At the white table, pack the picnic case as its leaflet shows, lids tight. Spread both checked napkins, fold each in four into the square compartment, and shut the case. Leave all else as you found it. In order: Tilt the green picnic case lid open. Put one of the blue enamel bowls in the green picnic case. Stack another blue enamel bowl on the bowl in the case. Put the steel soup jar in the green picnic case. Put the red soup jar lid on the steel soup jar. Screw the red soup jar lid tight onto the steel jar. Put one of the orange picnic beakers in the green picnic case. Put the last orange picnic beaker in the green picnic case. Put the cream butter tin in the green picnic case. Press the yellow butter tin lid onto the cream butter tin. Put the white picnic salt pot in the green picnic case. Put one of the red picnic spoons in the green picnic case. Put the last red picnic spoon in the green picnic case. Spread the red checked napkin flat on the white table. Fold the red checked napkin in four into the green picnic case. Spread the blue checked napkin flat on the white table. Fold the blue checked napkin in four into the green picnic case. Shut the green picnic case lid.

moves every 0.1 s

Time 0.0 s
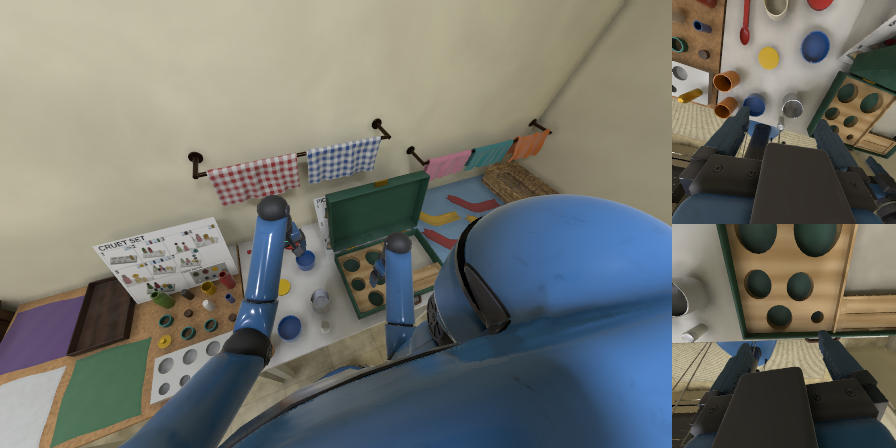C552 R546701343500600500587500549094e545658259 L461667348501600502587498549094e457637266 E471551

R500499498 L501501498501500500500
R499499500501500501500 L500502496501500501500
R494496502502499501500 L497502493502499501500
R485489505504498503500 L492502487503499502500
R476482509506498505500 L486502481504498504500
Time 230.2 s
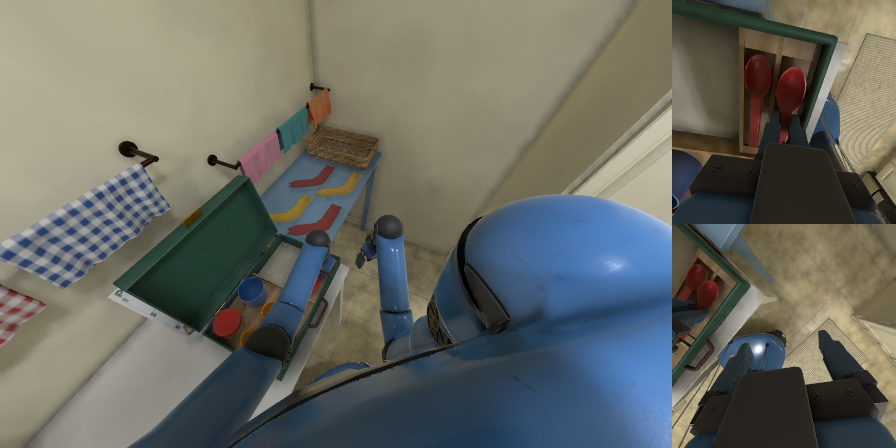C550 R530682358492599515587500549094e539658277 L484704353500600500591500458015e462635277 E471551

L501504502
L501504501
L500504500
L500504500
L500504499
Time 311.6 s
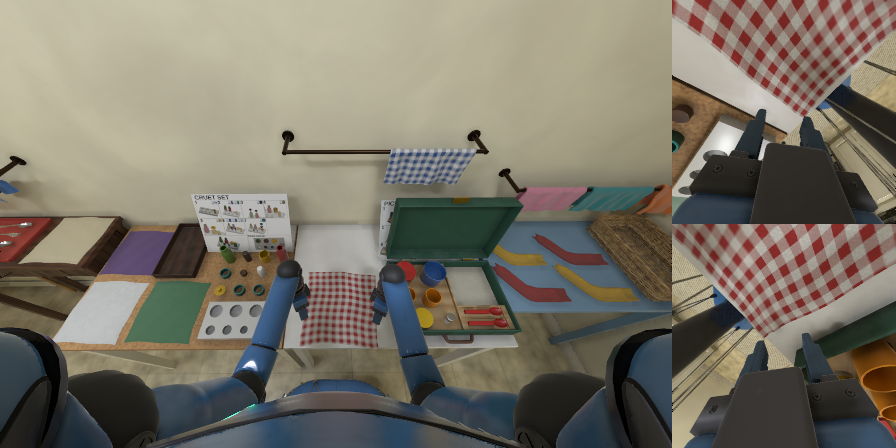C551 R539720317495598478546521586050e552658244 L466720321506597478547478415050e447657249 E500550

R499503508507486500500 L503503509507514500500
R499505509507486500500 L503504509507514500500
R498506509507486500500 L503506510507514500500
R497507509506485500500 L502507510507514500500
R496508509506486500500 L502508509507514500500
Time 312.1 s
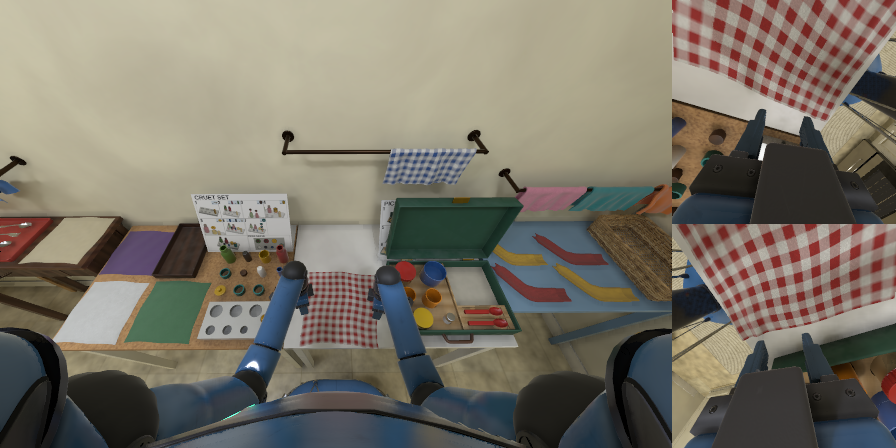C551 R537723323499599490520510597050e551658243 L467723328501600490522490403050e448657249 E500550

R497508509507487500500 L502508508506513500500
R497508508506488500500 L502508507506512500500
R497507506505490500500 L502507506505510500500
R497505505504493500500 L502505504504508501500
R498504502502495500500 L501503503503505500500
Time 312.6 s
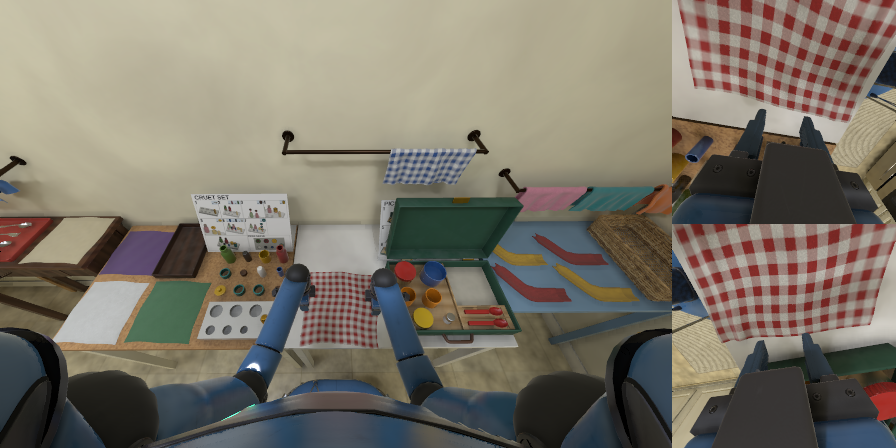C551 R536726328500600499501501600050e551658243 L468726332500600499502499400050e448657249 E500550

R499503501502497500500 L501503500502503500500
L500502499
L500501498500500500500
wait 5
R500502498
hold
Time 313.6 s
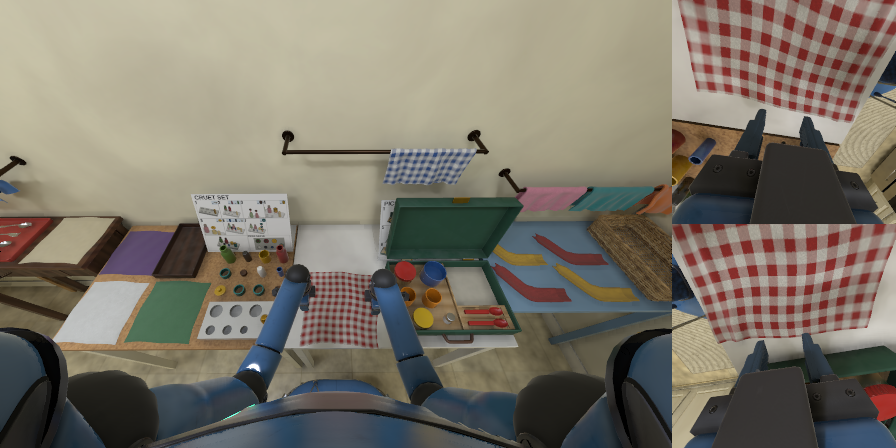C551 R536727328500600500499500600050e551658243 L468727332500600500501500400050e448657249 E500550

hold
hold
R500504498 L501504499
R500508499500501500500 L502508499
R501513500500502500500 L502513499500501500500
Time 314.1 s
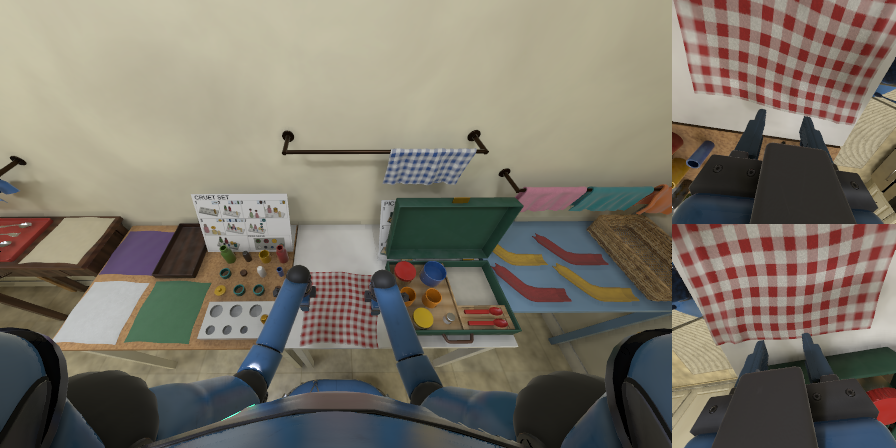C551 R536729329500600500500500600050e551658244 L469729333500600500501500400050e448657249 E500550

R502518500500503500500 L503518500
R502520499500504500500 L504520500500502500500
R502520499500504500500 L504519499
R502517499 L503517499501501500500
R502513499500502500500 L503513499501501500500
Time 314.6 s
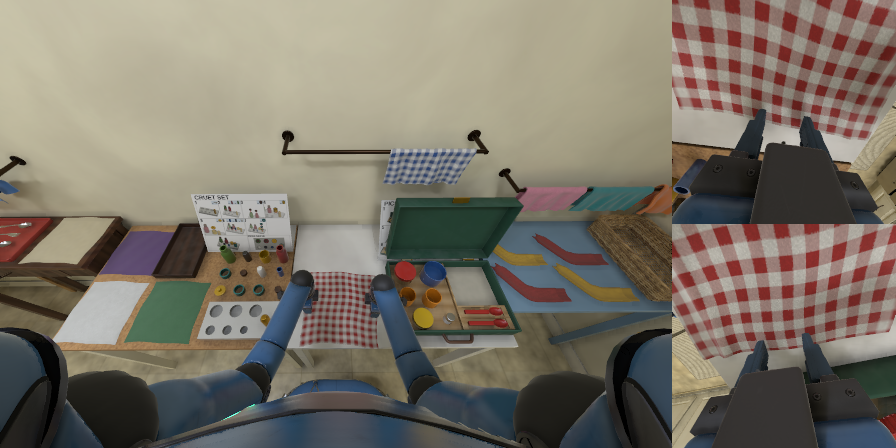C551 R537738329500600499506501600050e551657246 L470738333500600500498500400050e449656252 E500550

R501509499 L502509498
R500506499501501500500 L501506498
R500503499
hold
hold
R500501498 L500501498
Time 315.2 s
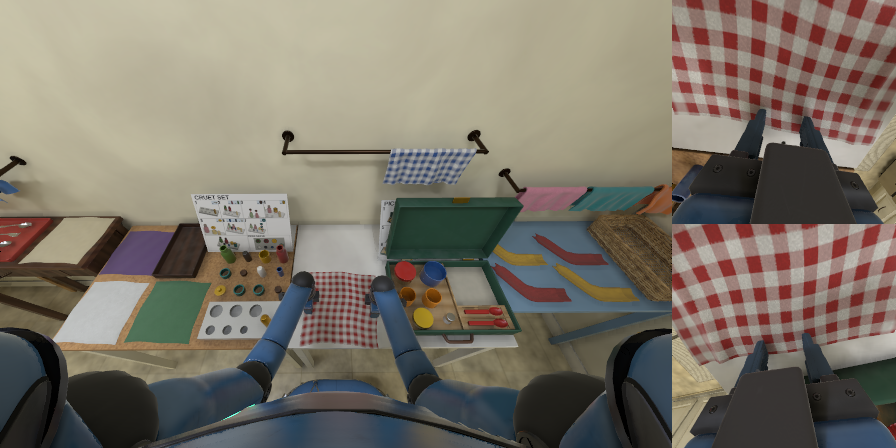C551 R538741330500600500508500600050e551657247 L471741333500600500498500400050e450656253 E500550

R500503498 L500503498
R500503498 L500504498
R500503498 L500504498
R500503498 L500503499
R500504498 L500503498
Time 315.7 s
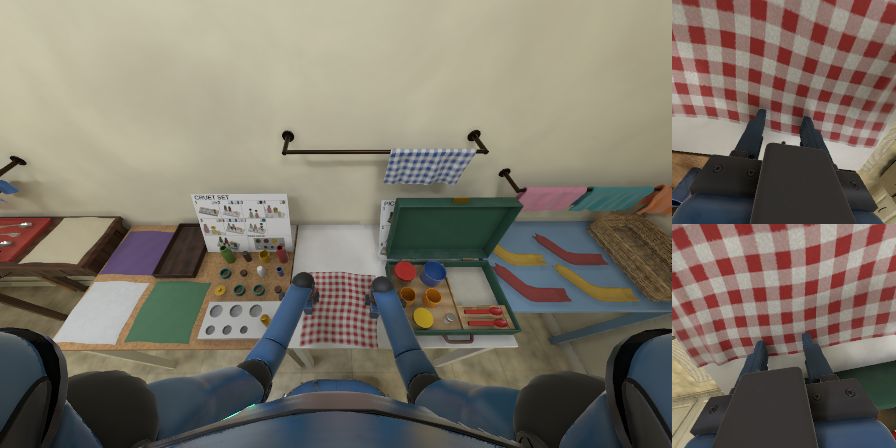C551 R538742329500600500508500600050e551657248 L471743334500600500498500400050e450656254 E500550

R500504499 L500503498
R499503499
R500504498500500500493 L500503498500500500493
R500504498
R500503498
R500503498500500500504 L500503498500500500504
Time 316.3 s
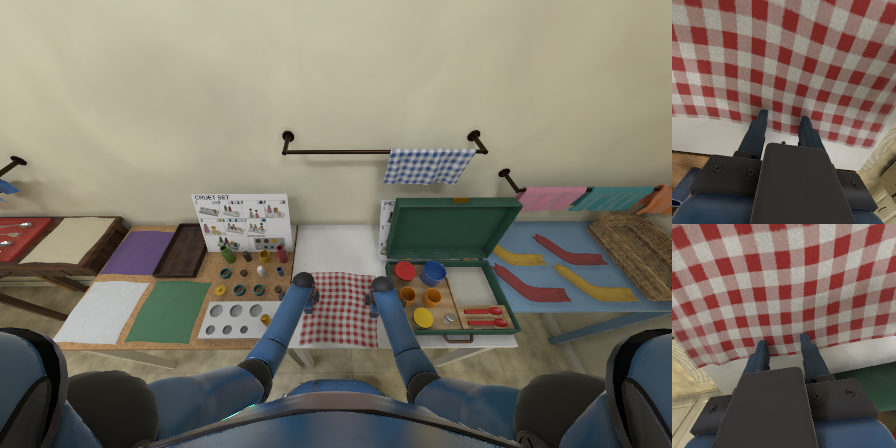C551 R538743330500600500508500600045e551657249 L471743334500600500498500400045e450656255 E500550

hold
hold
R500503498500500500493 L500504498500501500494
hold
L500503498
R500504498
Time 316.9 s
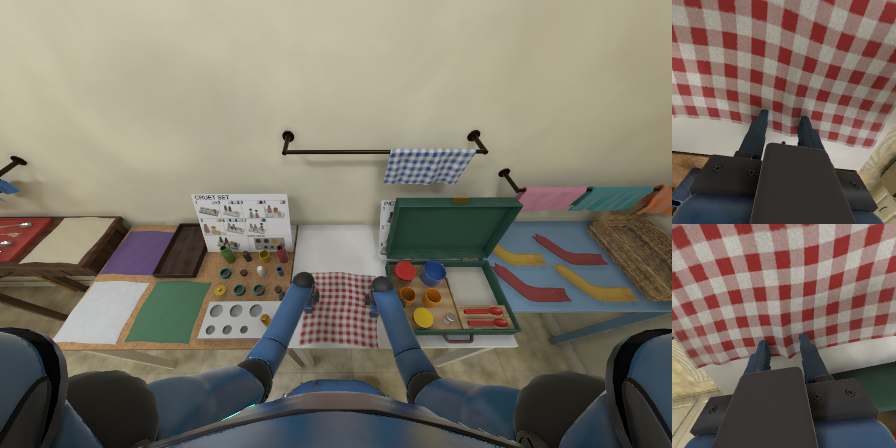C551 R538743330500600500508500600043e551657249 L471743334500600500497500400044e450656255 E500550

hold
R500503498
R500503498500500500493 L500504498500500500493
hold
L500503497
R500504498
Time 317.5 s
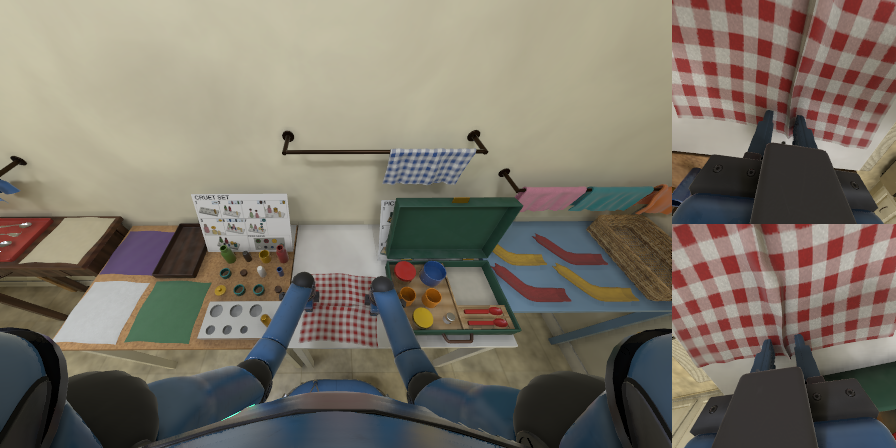C551 R538743330500600500508500600031e550657249 L471743334500600500497500400031e450656255 E500550

R500504498500500500494 L500504498500500500494
R500503498
hold
L500503498
R500504498500500500493 L500503498500500500493
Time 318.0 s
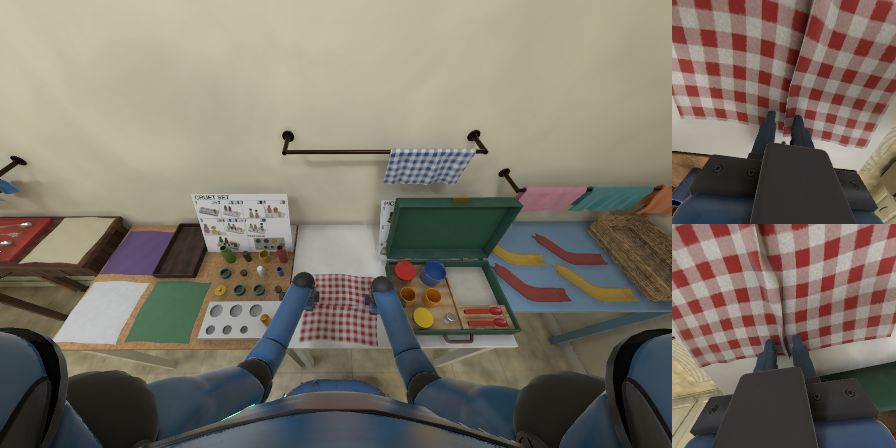C551 R538743330500600500508500600019e551657249 L471743334500600500497500400019e450656255 E500550

L500504498
hold
R500503498
R500503498500500500494 L500504498500500500494
hold
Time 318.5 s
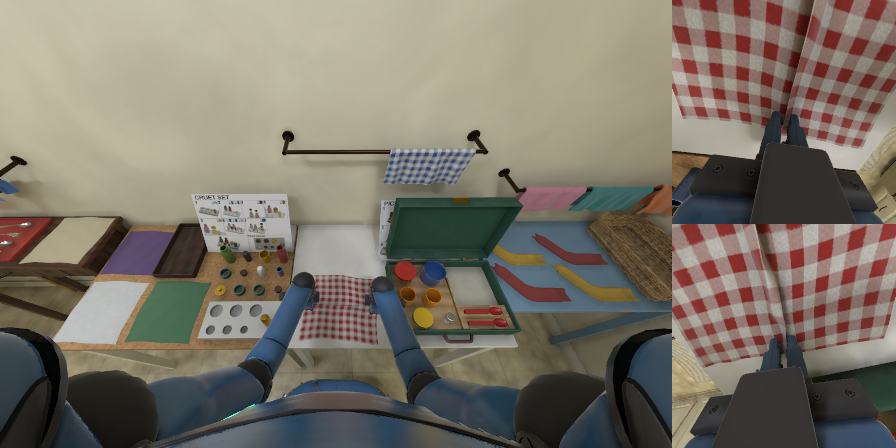C551 R538743330500600500508500600012e550657249 L471743334499600500497500400013e450656255 E500550

hold
R500504498 L500503498
R500504498500500500496 L500503498500500499495
hold
R500503498500500500497 L500504499
hold
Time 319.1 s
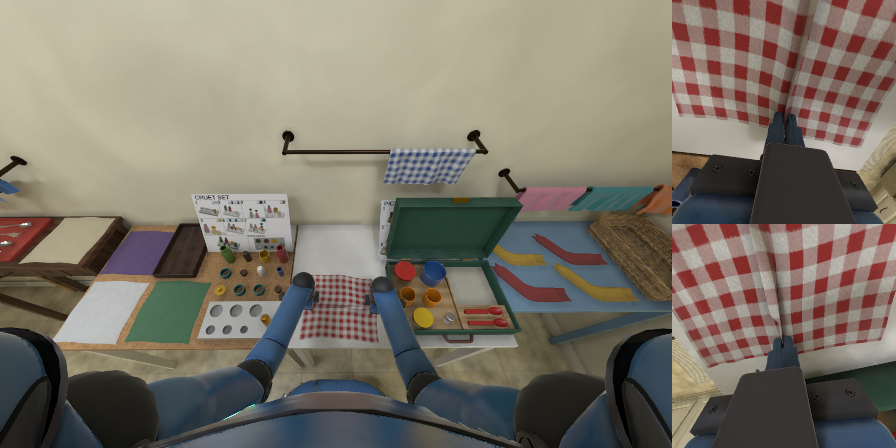C551 R538743330500600500508500600002e551657249 L471743334500600500497500400007e450656255 E500550

L500503498500500500495
R500504498
L500504499
hold
hold
L500503499
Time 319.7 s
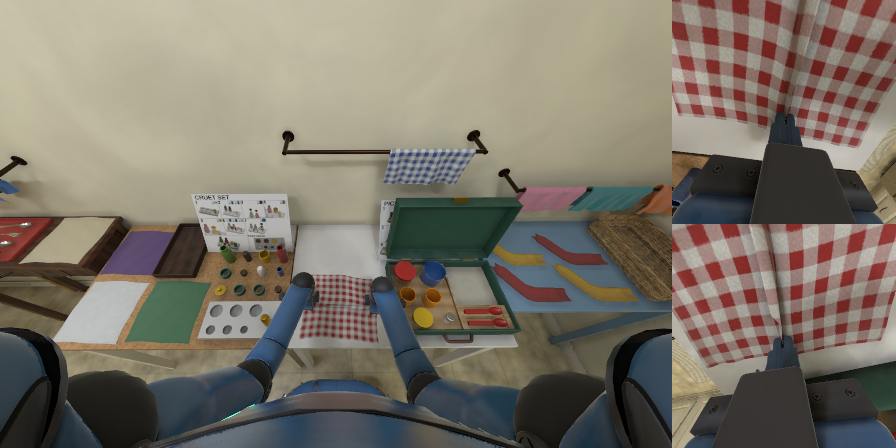C551 R538743330500600500508500600002e551657249 L471743334500600500497500400002e450656255 E500550

hold
hold
R500503498 L500504498
hold
R500504498
hold
L500503499
hold
L500504498
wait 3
L500503498
hold
L500504498
R500503498
hold
R500504498
hold
L500503498
hold
L500504498
hold
hold
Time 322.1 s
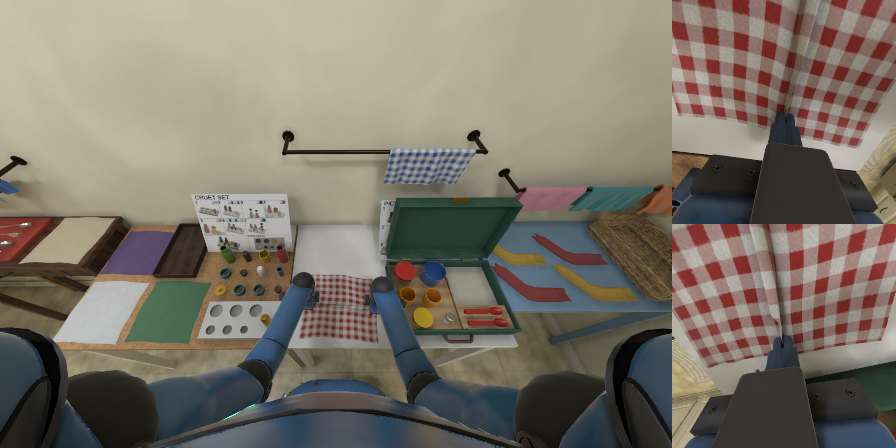C551 R538743330500600500508500600002e551657248 L471742334500600500497500400002e450656255 E500550

hold
hold
R500503498
hold
R500504498
L500503498
hold
hold
L500504498
hold
hold
hold
R500503498
hold
R500504498
L500503498
hold
hold
L500504498
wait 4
R500503498
hold
hold
R500501498 L500501498
R500499498 L500498498
R500493498 L500491499500501500500
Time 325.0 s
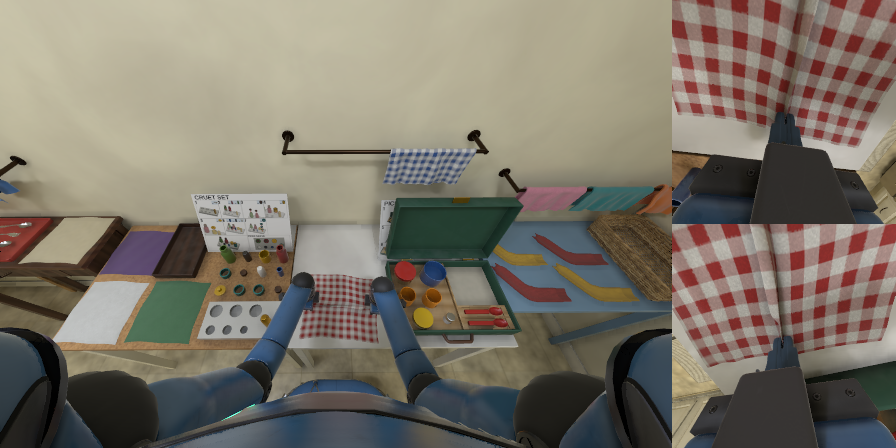C551 R538742329500600500508500600002e551657248 L471742333500600500497500400002e450656254 E500550

R500487498500499500500 L500485498
R500484498 L500481497500502501500
R500483498 L501479498
R500482499 L501478501501502500500
R500482499501500500500 L501478502503503499500
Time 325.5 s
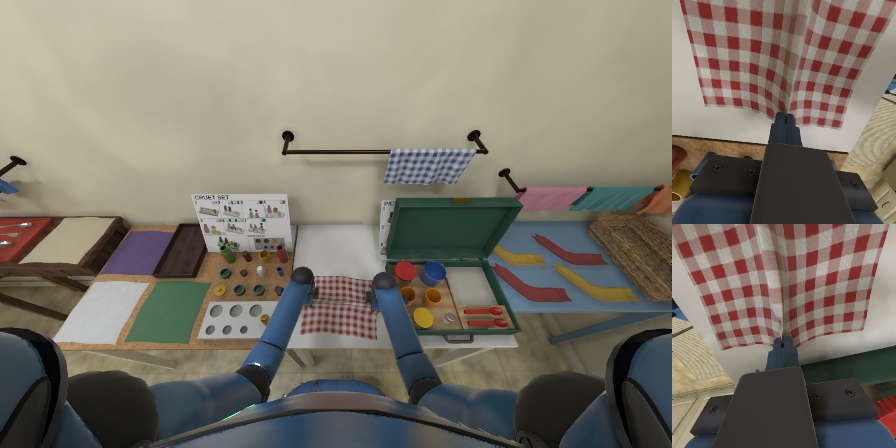C551 R538733330500600500507500600002e551658245 L471731334500600501494501400002e449657251 E500550

R500482499502501500500 L502479504503503500500
R501483498503502500500 L502480505503502500500
R501482499503502500500 L503479506504502500500
R502482498503502500500 L503479507504503500500
R502483499503503500500 L504481509503506499500
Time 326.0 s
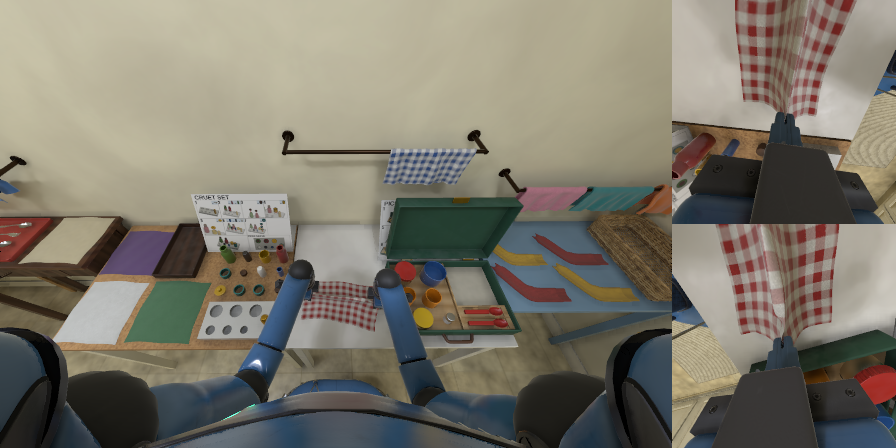C551 R538722330500600506510494599002e552658241 L472718338500600508489508401002e449657249 E500550

R502483499503503499500 L505482511504508499500
R501483499503505499500 L506483512504508499500
R501483497503508499500 L506484513503507499500
R502483497504509499500 L506485515503507499500
R502483497504509499500 L507487516503508499500
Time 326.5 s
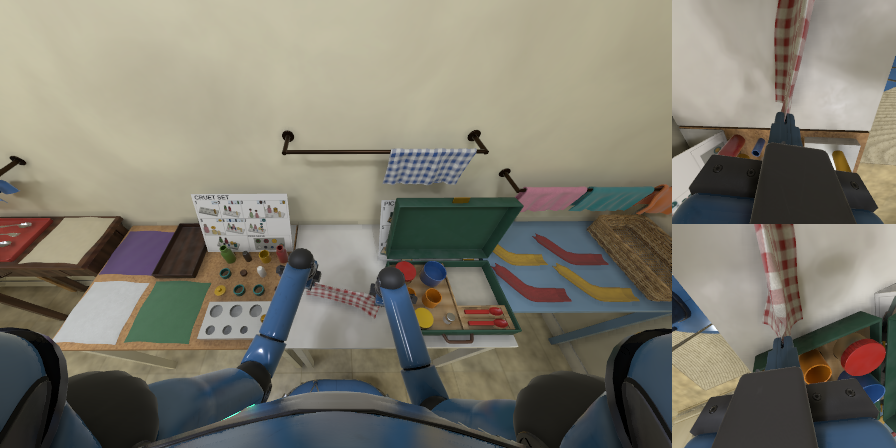C551 R540712330503599512522488597002e553658237 L475708346504599514475514404002e450656254 E500550

R502483496504509499500 L508489517503508499500
R502485496504510499500 L509490518504508499500
R502489498503510499500 L509493519504509499500
R501493498503509499500 L510497519503509499500
R501497498503510499500 L511499519502510499500
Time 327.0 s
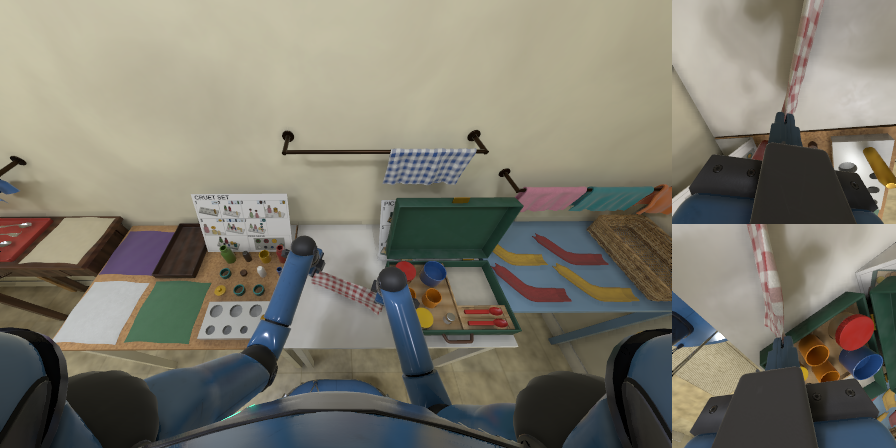C551 R541704329507598517537482591002e553658234 L479704356508598518461520410002e453654263 E500550

R500500499502511499500 L511500518502511499500
R499502499501510499500 L512500518502511499500
R500502499501510499500 L513499519502510499500
R499502499501510499500 L513497520503510499500
R498502499501510499500 L513495520503510499500
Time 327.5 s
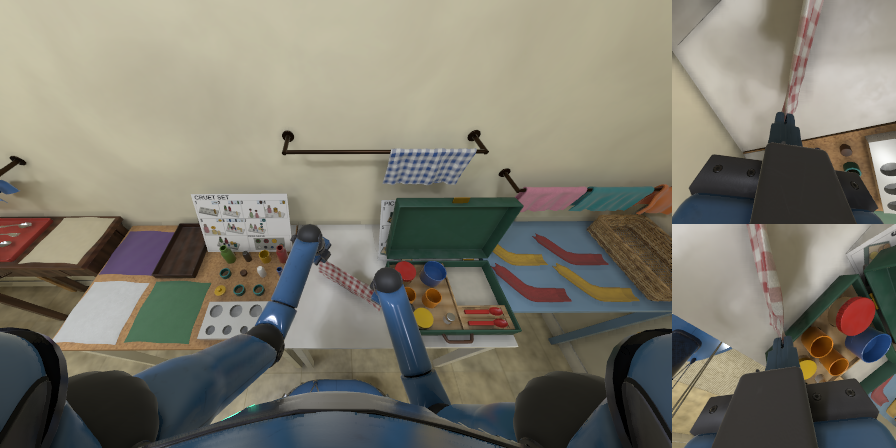C551 R541703329512598518554478581002e553658235 L486703367514597519444523420002e456649273 E500550

R498502499501511499500 L514493521503510499500
R498502500501511499500 L515491523504509499500
R498503500501509499500 L515488523505508498500
R497503500501508500500 L514485523506508498500
R497503500501507500500 L512483522507507498500
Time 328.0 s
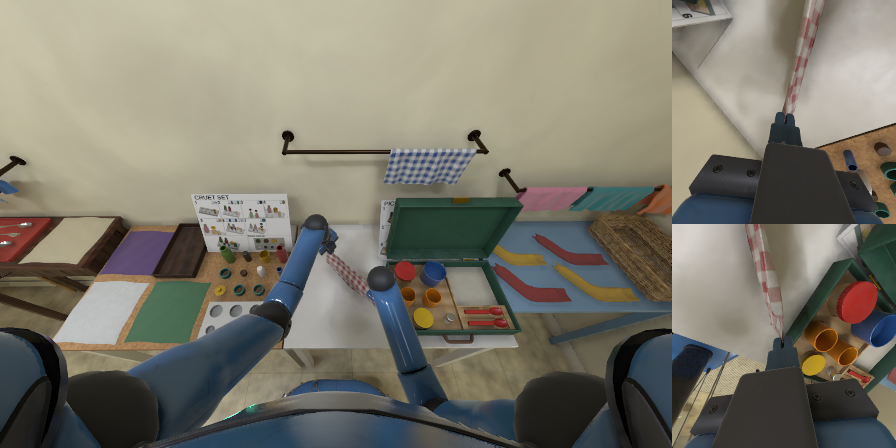C551 R540704330517597517569476568002e552658237 L493704378518597517430525433002e459643284 E500550

R498502499501506500500 L511480520507505498500
R499502499501504500500 L509478518507503498500
R499502499500502500500 L508476516
L506475514508501497500
hold
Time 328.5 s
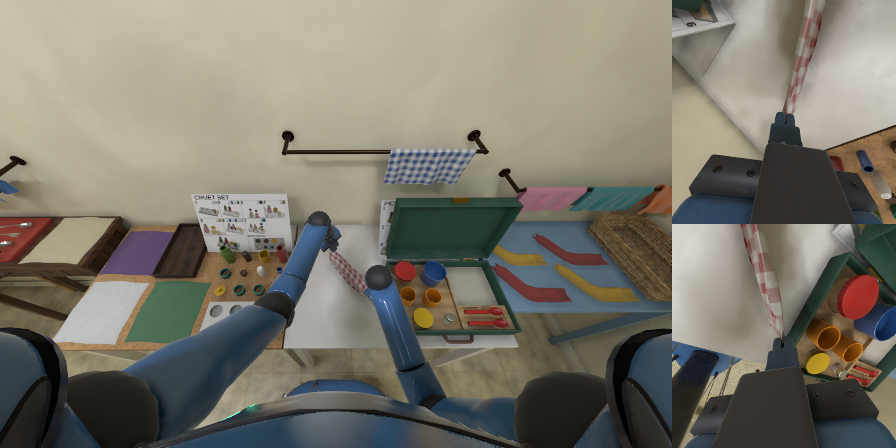C551 R539705331519597516574475563002e552658238 L496705381519597516427525437002e461640288 E500550

hold
L505474514507500498500
hold
hold
hold
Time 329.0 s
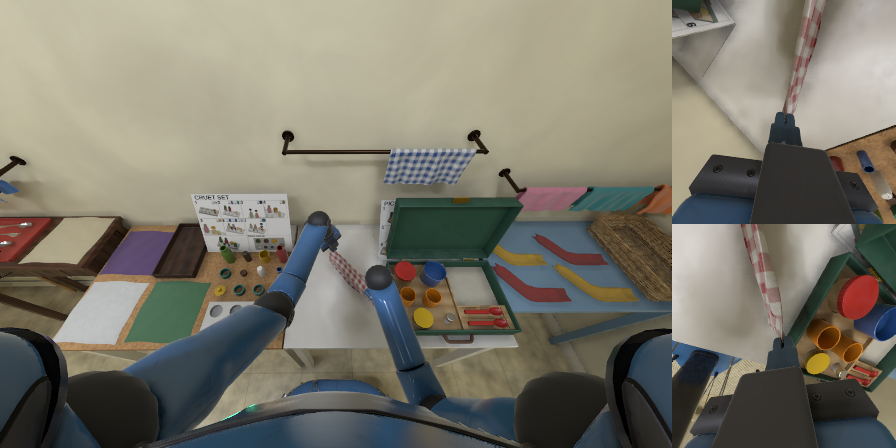C551 R539705331519597516574475563002e552658238 L496705381519597516427525437002e461640288 E500550

L505473514
L505472514
R499501498 L505471515
hold
R499501498
hold
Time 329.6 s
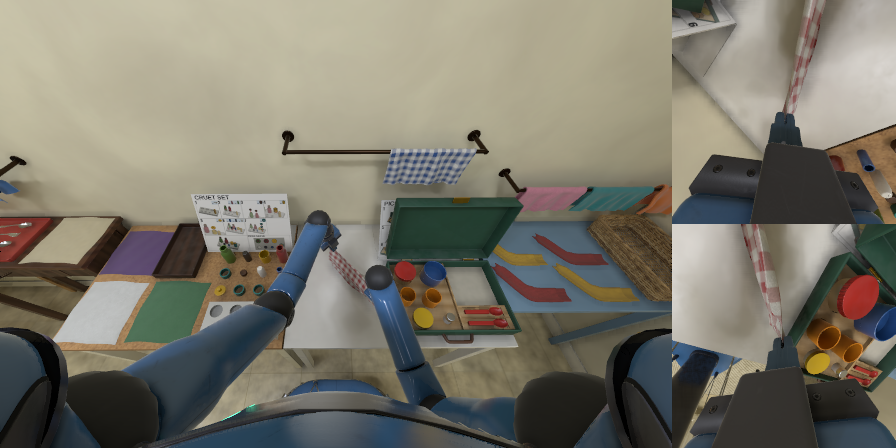C551 R539705331519597516574475563002e552658238 L496705382519597516427525437002e461639289 E500550

hold
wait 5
R499499497 L505472513
R498497496501500499500 L504471511
R496495494 L501471507
R494496492500500499500 L497474503
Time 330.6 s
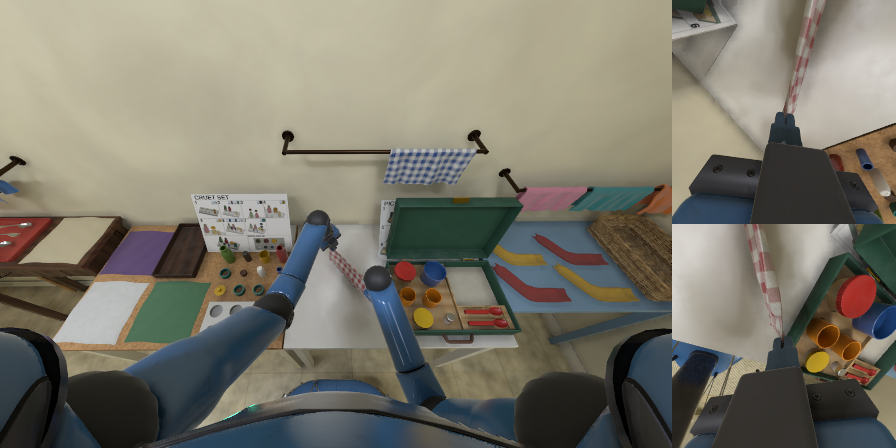C551 R538703330519597517573474563002e552658237 L495703381520597517427526437002e460641287 E500550

R491503490 L494482501506501498500
R488510489 L492490500
R488513489 L491496499
R488514489501501499500 L491498498
R489515489 L492499497
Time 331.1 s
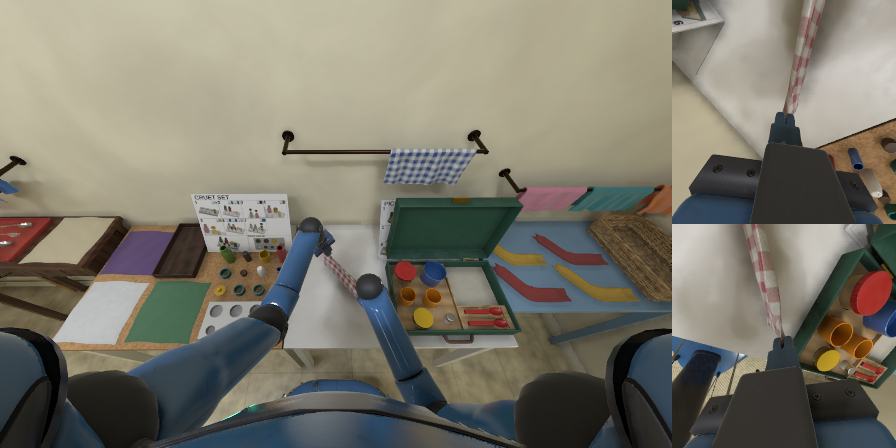C551 R533707325521596517573473562002e553658235 L489707376521596518426527438002e457645281 E500550

R489514489501500499500 L492501497
R489515488 L492502497505500498500
R489515489 L492503496
R489515490501500499500 L492504496504500498500
R489515490 L491505496
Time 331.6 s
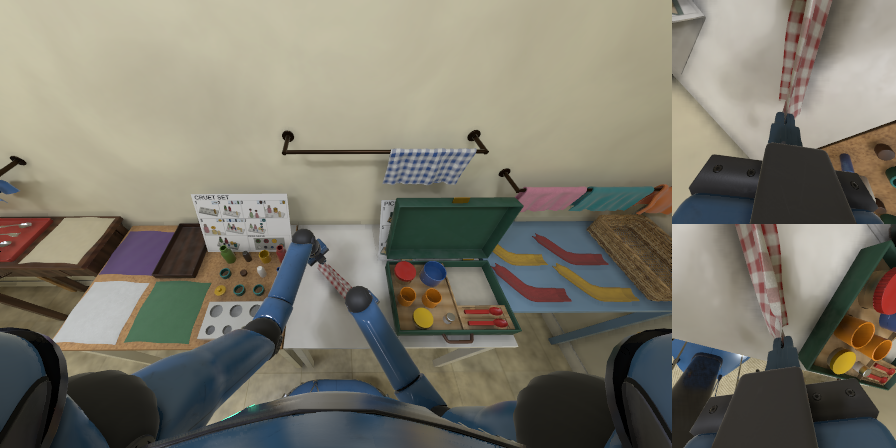C551 R527715320523596519573470562002e554658233 L484714371522596519427530438002e453649275 E500550

R489515489501500499500 L491506496
R489515490 L491506496504500498500
R489515489501500499500 L491506495
R489514489 L491507494
R489514489501500499500 L491507494503500499500
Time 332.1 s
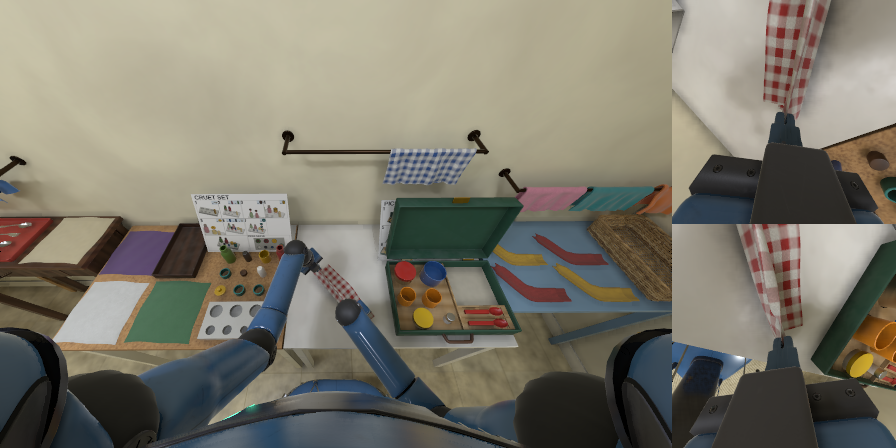C551 R522722316525595520572468561002e555658233 L479722367524595521428532439002e451651269 E500550

R489514489501500498500 L490508493504500498500
R489514489502500498500 L490508493504500498500
R488514489 L490509493503500498500
R488514489501500499500 L490509493
R489514489501499499500 L490510491502500498500
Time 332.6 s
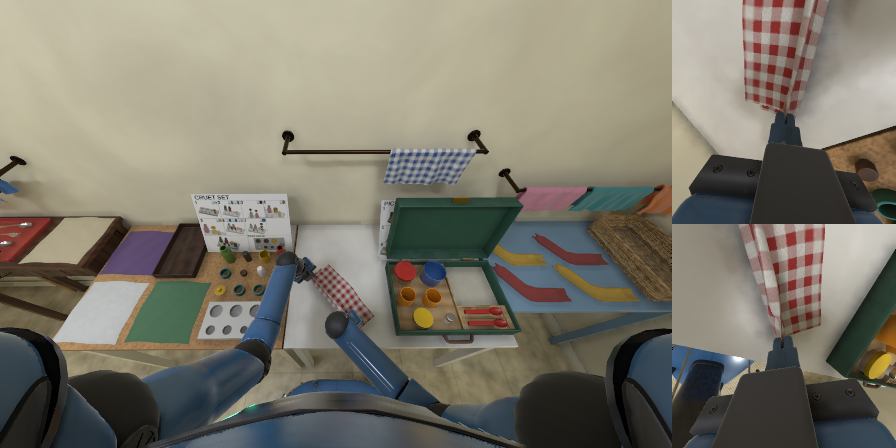C551 R515730311528593523571464560002e554658234 L472730362527593523429535439002e448654264 E500550

R489514489501500499500 L490510491503500498500
R489513489501500498500 L490510492
R489512489501500498500 L491510492502500498500
R490511490501500499500 L491509492502500498500
R492509492501500499500 L492507493502500499500
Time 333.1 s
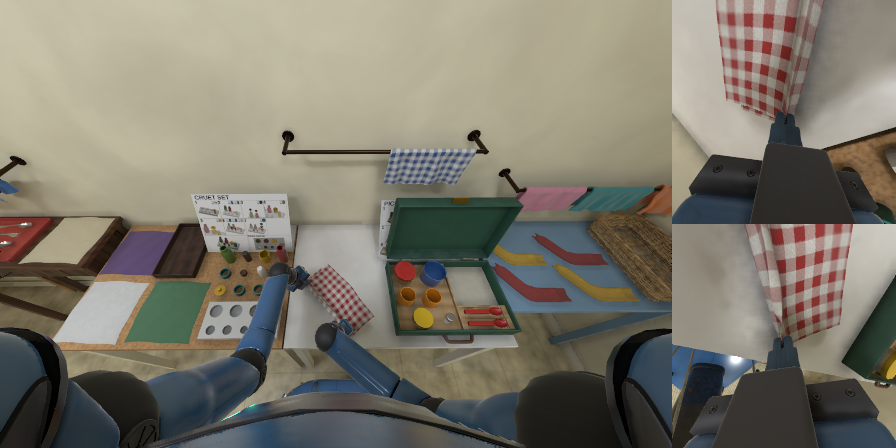C551 R510737306530592525570460559002e552658237 L467737357530592526430540440002e446655259 E500550

R494507493501500499500 L494505494502500499500
R495505494 L497503496
R497503496 L499501497
hold
R499501498 L500499499
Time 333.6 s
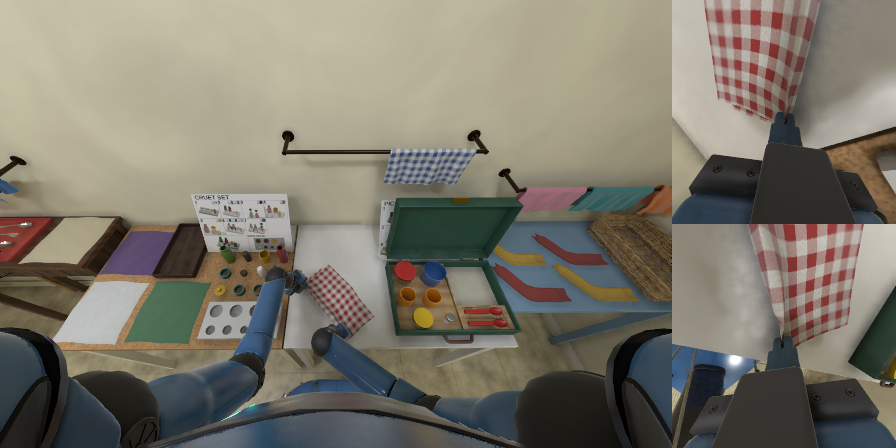C551 R508739304531591526570459559002e551658237 L465739355531591527431541441002e445655258 E500550

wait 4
L500499499
L500500499
hold
hold
hold
R499500497501500499522 L500498500501500500522
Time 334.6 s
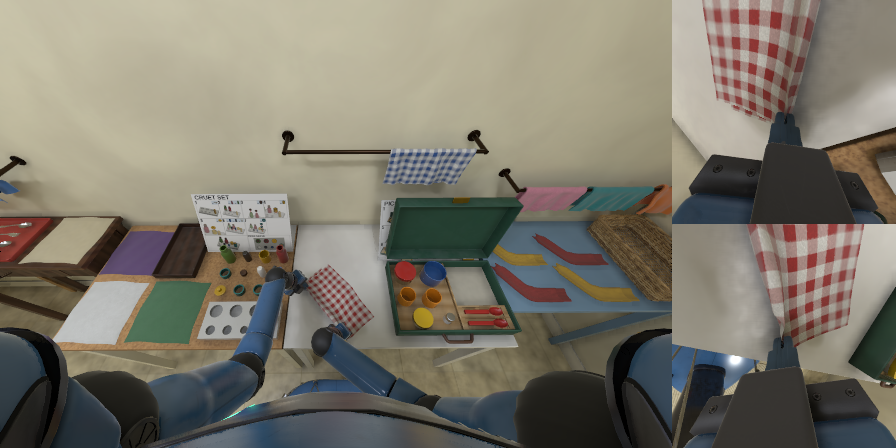C551 R508739304531591526570459559002e551658238 L465739355531591527431541441002e445655258 E500550

L500497499
R499499498500500500500
R499498498 L499497498
R498497496499500501500 L498496497499500500500
R497495495 L498495496498500501500
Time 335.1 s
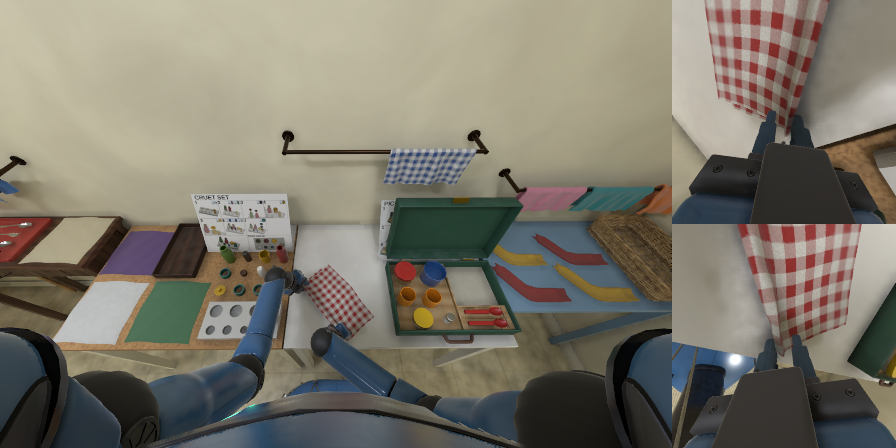C551 R508738304531591526570459559024e551658237 L464738355531591527431541441024e445656257 E500550

R497491495498500502500 L498490496498500503500
R496488496497500504500 L497486496498500503500
R497485496497500504500 L498484497497500504500
R501483498496499504500 L500483498496500505500
R507484505495496505500 L501484498496496505500
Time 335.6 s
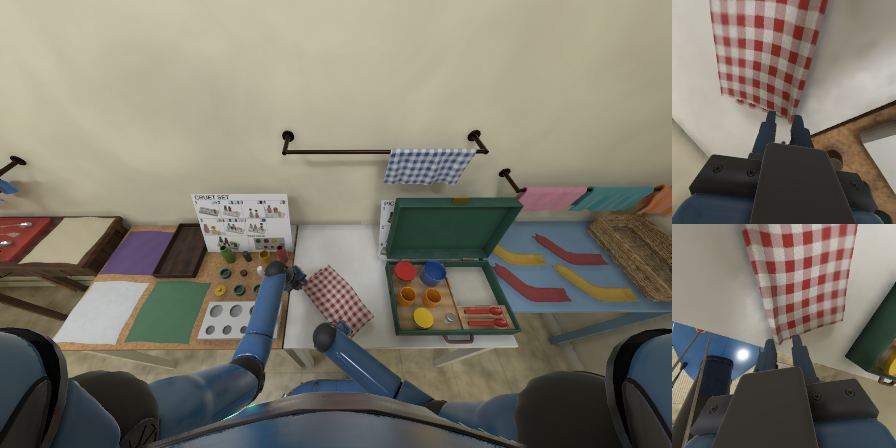C551 R507730303525595521572468562024e554658235 L463730354524595521428532439024e446656256 E500550

R513486512495492505500 L501486497495492505500
R517486516495489505500 L502486495494489505500
R517487518495487505503 L502486494494487505503
R513492519496486504500 L503491493495487504500
R508496519496486502507 L504496492495486503508
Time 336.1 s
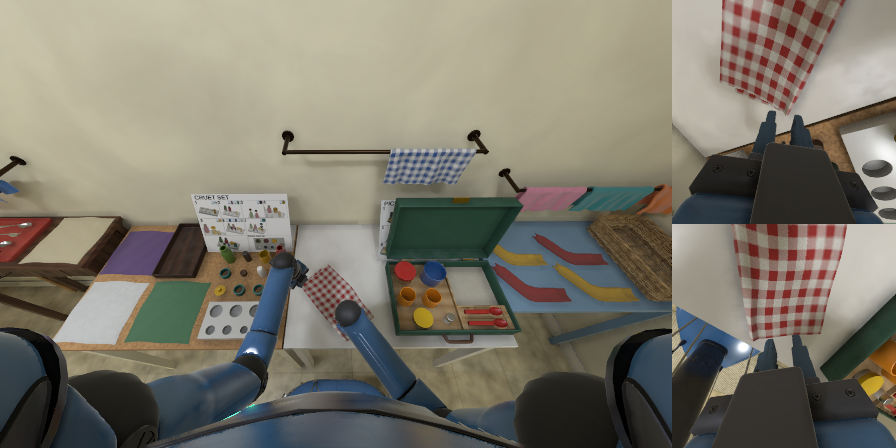C551 R515723313511598515559482578025e555658232 L464723352511598516441519422024e447656257 E500550

R505498520496486501500 L504499490496485502500
R505499521497485501505 L504500489497485502504
R505500521498484501500 L506500487497485501500
R504499521498485500505 L506499486497485501505
R503499520497485500500 L507500484497485501500
